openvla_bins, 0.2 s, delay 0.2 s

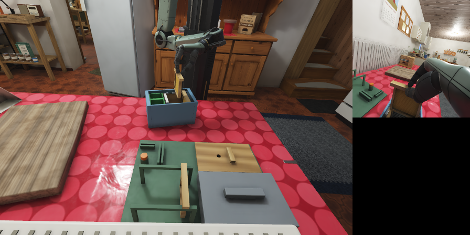R 20 -214 745, -35 94 5, -86 -30 -41, 0, tips 21 45 148, 22 68 149, 9 55 76, -14 52 67. Base. Camera 539, 5 -80 -60

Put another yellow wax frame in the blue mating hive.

127 144 140 128 127 129 0 128 128 128 128 128 128 128 128 128 128 128 128 128 128 128
